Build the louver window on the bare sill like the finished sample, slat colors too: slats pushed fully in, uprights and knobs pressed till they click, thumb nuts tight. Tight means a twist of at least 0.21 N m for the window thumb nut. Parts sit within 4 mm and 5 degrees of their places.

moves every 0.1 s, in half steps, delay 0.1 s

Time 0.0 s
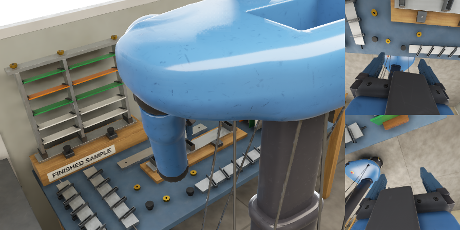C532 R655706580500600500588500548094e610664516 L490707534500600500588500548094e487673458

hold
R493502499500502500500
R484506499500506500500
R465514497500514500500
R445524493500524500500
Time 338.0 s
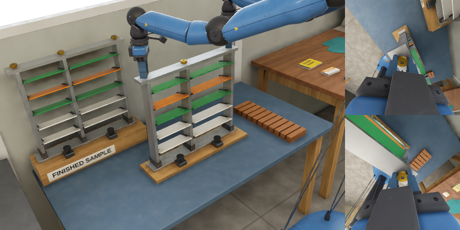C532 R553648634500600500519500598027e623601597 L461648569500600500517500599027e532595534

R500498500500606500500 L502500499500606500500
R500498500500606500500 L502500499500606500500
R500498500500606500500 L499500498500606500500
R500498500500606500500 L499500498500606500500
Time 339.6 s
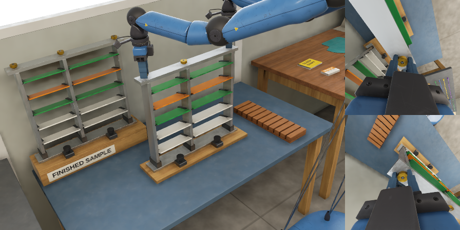C532 R553648634500600500498500400027e623601597 L461648569500600500500500400026e532596534

R500498500500394500500 L499500498500396500500
R499500498500394500500 L500500500500394500500
R499500498500394500500 L500498500500394500500
R500500500498394501500 L500498500500396500500
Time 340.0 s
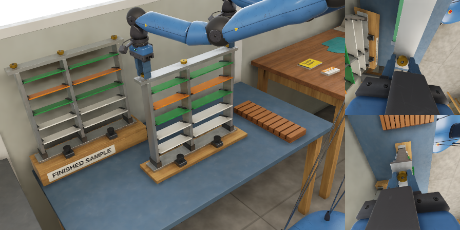C532 R553648634500600500562500421026e623601597 L461648569500600500563500423037e532596534

R500500500498394501500 L500500500500394500500
R500500500500396500500 L500500500500394500500
R499500498500396500500 L502500499500396500500
R502498499500394500500 L502498499500396500500
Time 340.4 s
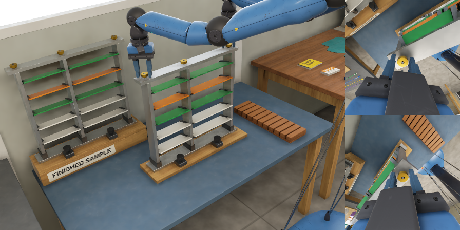C532 R553648634500600500600500501037e623601597 L461648569500600500600500503037e532596534

R502498499500394500500 L502498499499394498500
R502500499500396500500 L503498501500394500500
R500500500500396500500 L500500500500396500500
R500500500500396500500 L500500500500396500500
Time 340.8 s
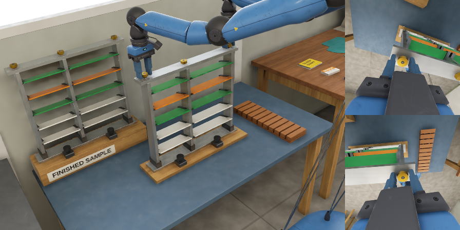C532 R553648634500600500568500573037e623601597 L461648569500600500566500575037e532596534

R500498500500394500500 L500498500500394500500
R502498499500394500500 L502500499500394500500
R502500499500394500500 L500498500500396500500
R502500499500394500500 L500498500500396500500
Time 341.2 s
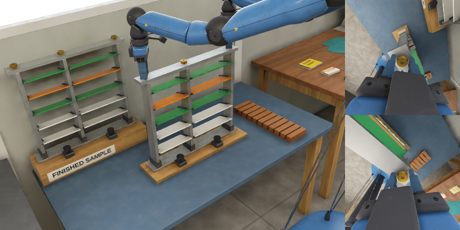C532 R553648634500600500494500600037e623601597 L461648569500600500492500600037e532596534

R500498500500396500500 L502498499500394500500
R500498500500396500500 L502500499500394500500
R500500500500394500500 L500500500500394500500
R502500499500394500500 L500500500500394500500
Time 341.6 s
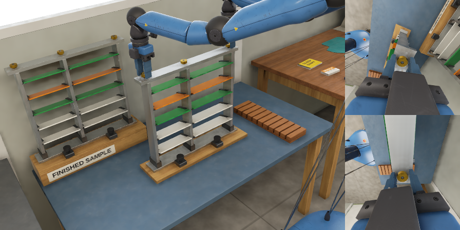C532 R553648634500600500424500565037e623601597 L461648569500600500422500563037e532595534

R502498499500394500500 L500500500500396500500
R500498500500396500500 L502498499500396500500
R500500500500396500484 L502498499500394500483
R500500500500394500500 L502500499500394500500
